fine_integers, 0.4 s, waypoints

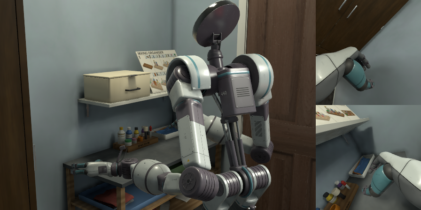R 642 -112 152, 73 37 -58, 46 -89 1, 35, tips 21 20 153, 22 96 155, 9 55 93. L 325 612 102, 91 38 -18, 37 -93 -8, 47, tips 21 -24 154, 30 -92 155, 6 -92 155. Base. Camera -1296 1068 718, 86 -47 -19, -48 -88 0
64200,-11166,15182,-25428,-6278,-13240,3465,2145,2041,15317,2178,9610,15474,854,5481,9320,32536,61174,10250,-21740,-3362,-17889,4704,2130,-2437,15361,2973,-9167,15482,561,-9194,15488,0,0,0

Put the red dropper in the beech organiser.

63102,-11694,15136,-25436,-6282,-13230,5970,2135,251,15321,2135,11337,15481,851,5479,9328,31843,60852,10575,-21743,-3367,-17880,8051,2121,-649,15366,2976,-10985,15485,558,-10926,15493,0,4,3
